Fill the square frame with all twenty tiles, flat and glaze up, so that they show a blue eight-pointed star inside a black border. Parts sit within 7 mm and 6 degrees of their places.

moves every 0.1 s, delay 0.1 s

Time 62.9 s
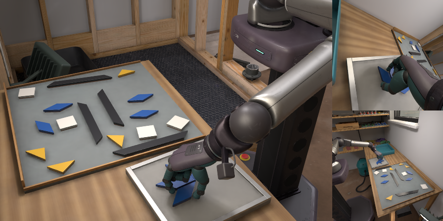C534 R506653392499600503403498526025t514519624i515575625m507543569r491541561l479540556e603575436

R500495501t501499500m499500503r500500502l500500502
R500490502r500500502
R499484503
R495480508500501500500l500499501
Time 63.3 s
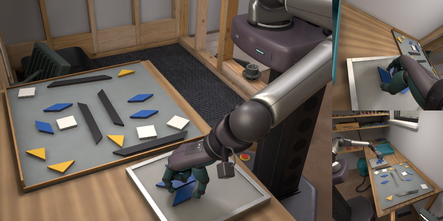C534 R506652392499600503403498526026t515518624i515576625m506543574r490541564l478540558e603574436

R487479515500502500500r500499501
R476481526500504500500e491488498
R464485536500505500500e484490496
R456490544500506500500e477492494
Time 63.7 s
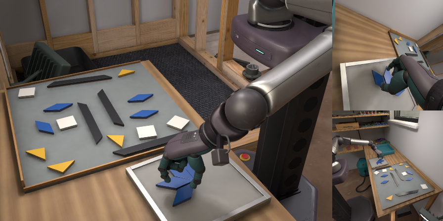C534 R503646396499600503404498527026t515518624i515576625m506543574r490540566l478539559e602570436

R450494550499507500500e471492493
R448497552499508500500
R447499554499508500500
R447499555500508500500
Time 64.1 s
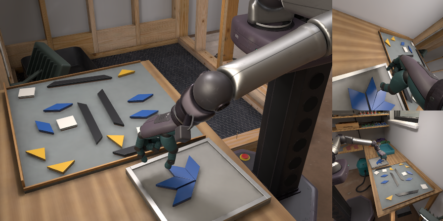C534 R488644410499600502406499534026t515518624i515576625m506543574r490540566l478539559e594567434

R447499555500508500500
R447499555500508500500e454496497
R447499554499508500500e451498499
R447499554499508500500e449499501
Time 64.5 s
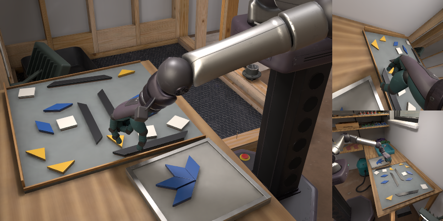C534 R471644426500600502409499542026t515518624i515576625m506543574r490540566l478539559e580564432

R446499554499508501500e447501503
R447499554499508501500
R447499554500508500500
R447499555500508500500
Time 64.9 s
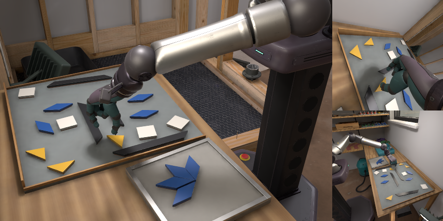C534 R452644444500600501414499551026t515518624i515576625m506543574r490540566l478539559e559564434

R447499555500509500500
R447499555499508500500e443508518
R448500553499508501500e443510521
R450501551499508501500e447511523
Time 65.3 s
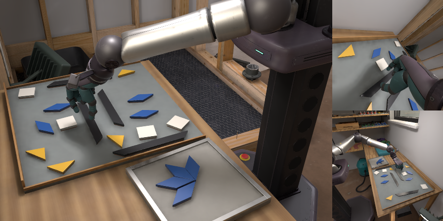C534 R437644459501600501418500557026t515518624i515576625m506543574r490540566l478539559e545565437

R453502548499507501500e449512525
R458504543500506500500
R465506538500505500500
R472507530500504500500
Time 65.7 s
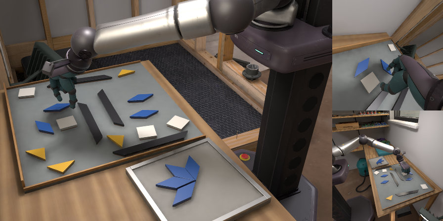C534 R422644473500600500423500564026t515518624i515576625m506543574r490540566l478539559e529568444

R479507523499503501500
R486507515
R492505510500502501500
R496503506
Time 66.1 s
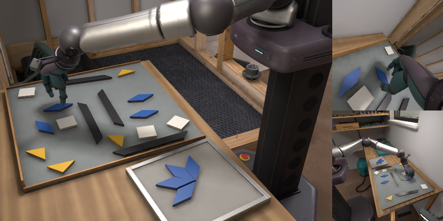C534 R414647481500600500425500566026t515518624i515576625m506543574r490540566l478539559e521571450

hold
R500500501500500500500
hold
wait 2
R500502501
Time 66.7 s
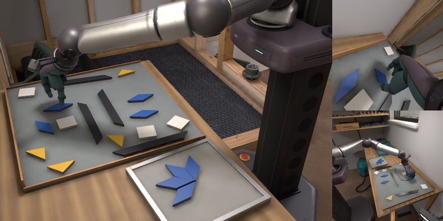C534 R413648482500600500426500567026t515518624i515576625m506543574r490540566l478539559e520572451

R500506501
R501511502
R501514502
R501516502
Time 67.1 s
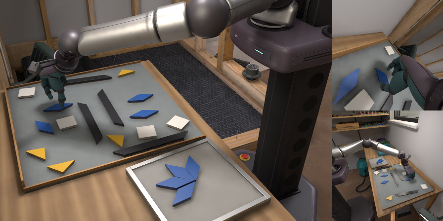C534 R413651482500600500426500567026t515518624i515576625m506543574r490540566l478539559e519574451

R501515501
R501512501
R501508501
hold
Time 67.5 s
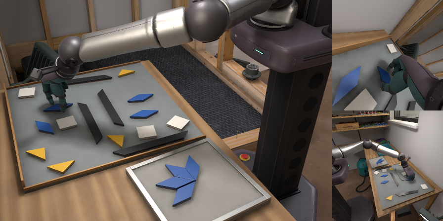C534 R413655482500600500426500567026t515518624i515576625m506543574r490540566l478539559e519576451

hold
R500500501
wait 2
Rt500505500i500494500
Rt500502500i500498500l501500500
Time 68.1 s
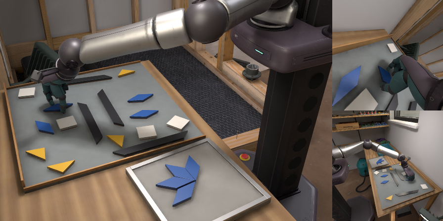C534 R413655482500600500426500567026t515518624i515576625m506543574r490540566l478539559e519576451

Rt500505500i501495500m500500498r500501498l501500499
Ri500495500m500500501r500500501l501500500
Rt500503500r500500501
Rt500503500i500495500r500500501l500500501
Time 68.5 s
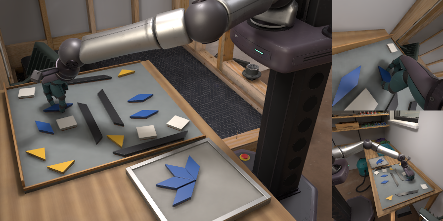C534 R413655482500600500426500567019t515522624i515570626m506543574r490540566l479539559e519576451

Rt500502500i500497499m500501500
Rt500504499i501495499m500500498r500500497l500500498
Rm500500497
R501496501t500506499i500495499m500500497r500500497
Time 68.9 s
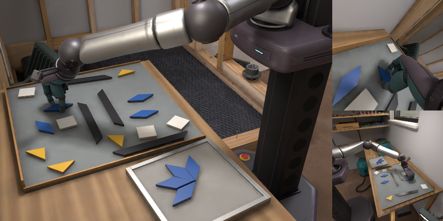C534 R413655482500600500426500567018t515523624i515569625m506543573r490540565l479539558e519576451

R501491501m500500497r500500497l501500498
R502483500m500500497l500500498
R504477498500499500500m500500497r500501498l500501498
R510474492500496500500e511482492
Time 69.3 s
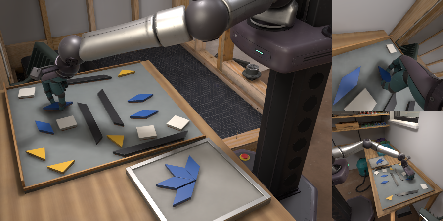C534 R413653482500600500426500567018t515523624i515569625m506543569r490540562l479539556e519575451

R519474484500493500500e520479486
R531478473500489500500e534475479
R541484464500486500500e543472476
R548490457500483500500e549471476
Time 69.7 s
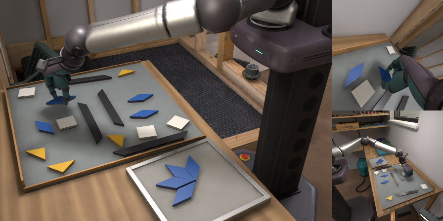C534 R419645477500600500421500561018t515523624i515569625m506543568r490541561l478540555e525568447

R552495454500482500500e550470479
R554498453500481500500e550470483
R555499452500481500500e549470487
R556500452500481499500e549472490
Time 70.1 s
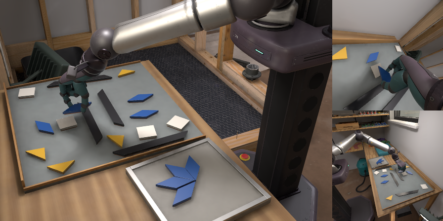C534 R437643460499600500409499542018t515523624i515569625m506543568r490541561l478540555e544556439

R556500451500481499500e548474493
R555499451500481499500e546474496
R555499451500480500500e544475499
R555499452500480500500e543477501
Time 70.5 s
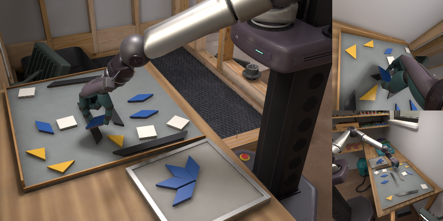C534 R454644445500600500403500523018t515523624i515569625m506543568r490541561l478540555e559548438

R555500452500480500500
R555500452499481499500
R555499451499481499500
R555499452499481499500
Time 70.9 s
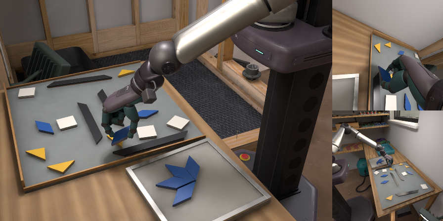C534 R469644431500600500400500504018t515523624i515569625m506543568r490541561l478540555e568543438

R555499451500481500500
R555499452500481500500
R555499451500481500500
R554499452500481500500e532495506
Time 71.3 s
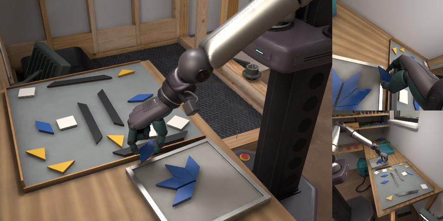C534 R486644416500600500401500484018t515523624i515569625m506543568r490541561l478540555e579538441

R553500453499481500500e530497506
R551502456499482500500e526499505
R547503459499483500500e522501504
R540505465500486500500e517502502
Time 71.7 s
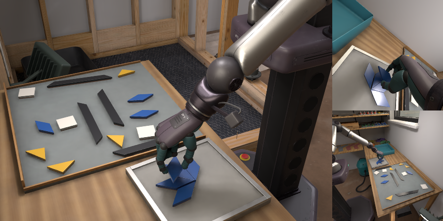C534 R503644401500600500407500464018t515523624i515569625m506543568r490541561l478540555e589537443

R534506471500488500500e512505500
R525507478500491500500
R519507484499493500500
R512506490
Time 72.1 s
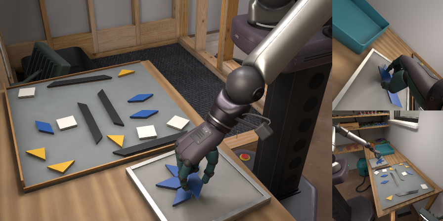C534 R513646392500600500412500453018t515523624i515569625m506543568r490541561l478540555e594538443

R507504495
R503502498500499500500
R502501500
hold
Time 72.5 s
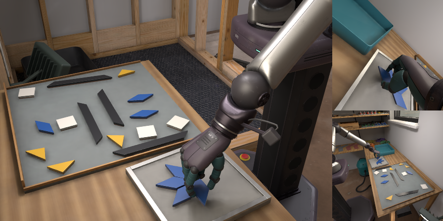C534 R515648390500600500413500450018t515523624i515569625m506543568r490541561l478540555e594539443

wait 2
R500502501501499500500
R501505500501498501500
R501509500
R501510500
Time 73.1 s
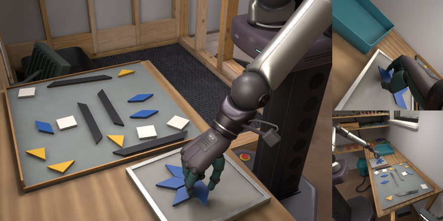C534 R515649390499600501414500449018t515523624i515569625m506543568r490541561l478540555e594539442

R500509501
R500507502
R499505503
R499503503t499505499m500501499r500501499l500500499
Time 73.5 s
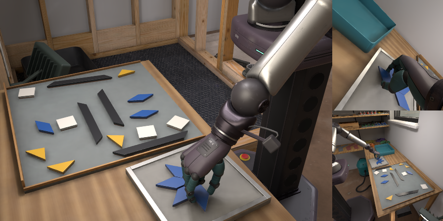C534 R515652390499600501414500449018t515523624i515569625m506543568r490541561l478540555e593541442

R499501503
R499500503
hold
hold
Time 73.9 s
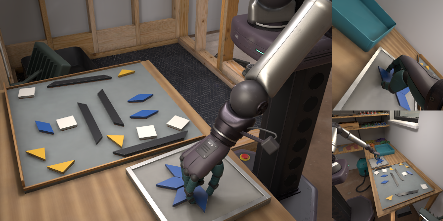C534 R515653390499600501414500449018t514523624i515569625m506544567r490542560l478540554e592540441

hold
hold
Rt500503500i500497500
Rt501500500i500499500
Rt500498500i500502500
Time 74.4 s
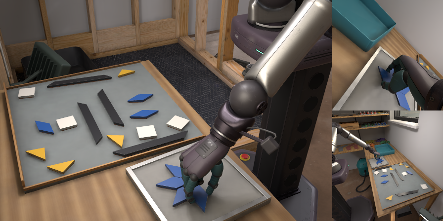C534 R515653390499600501414500449018t514523624i515569625m506544567r490542560l478540554e592540441

Rt500496500i500504500
Rt500495500i500507500m500500502r500499502l500500501
Ri500505500m500499503r500500502l500500502
Rm500500505r500500503l500500503
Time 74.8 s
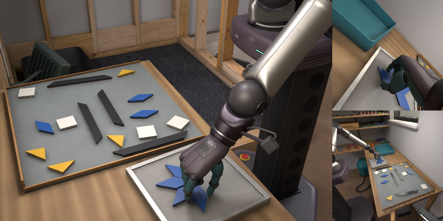C534 R515653390499600501414500449024t514520624i515573626m506544567r490542560l478540554e592540441

Rm500500505r500500502
R501498501m500500504r500500502
R501495501r500500502l500500502
R500490502
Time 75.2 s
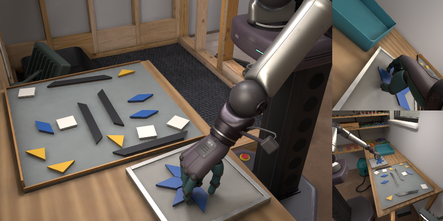C534 R515653390499600501414500449028t514517624i515576626m506544573r490541563l478540557e592540441

R499484503
R496480509500498500500r500499501l501499501
R493479519500494500500r500499501
R488482531500490500500
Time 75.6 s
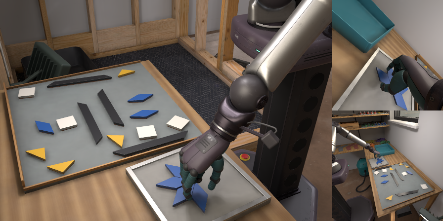C534 R514648391499600501415500448028t514517624i515576626m506543574r490541565l478540559e590535444

R483487542500487500500
R481490548500484500500
R480492550500482500500
R481493550499481500500
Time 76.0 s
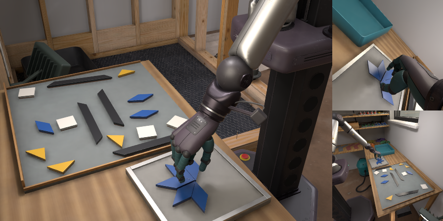C534 R509645404499600502422500437028t514517624i515576626m506543574r490540566l479539559e561517456

R480495551499481500500
R479496554499481499500
R478497556499480499500
R477498558499480499500
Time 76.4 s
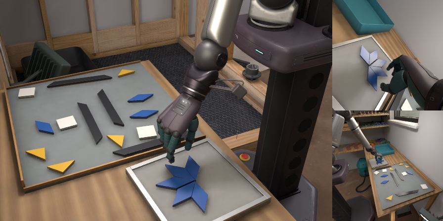C534 R502644420499600502437501422028t514517624i515576626m506543574r490540566l479539559e534512477

R476498559499480499500
R476498559499480499500
R477498559499480499500
R476499559499480499500
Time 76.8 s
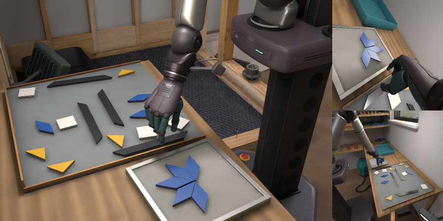C534 R496644435499600501453501412028t514517624i515576626m506543574r490540566l479539559e519513497

R476499560499480500500
R474500560499481500500
R474501559499482501500
R475502555499483501500
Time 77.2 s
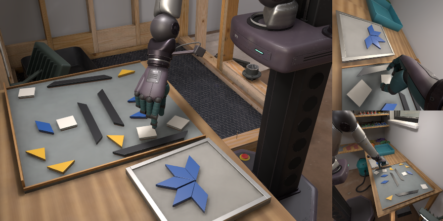C534 R489644453500600501474501404028t514517624i515576626m506543574r490540566l479539559e507522532

R479504548499485500500
R483506540499487500500
R488507530500490500500
R493507521500493500500
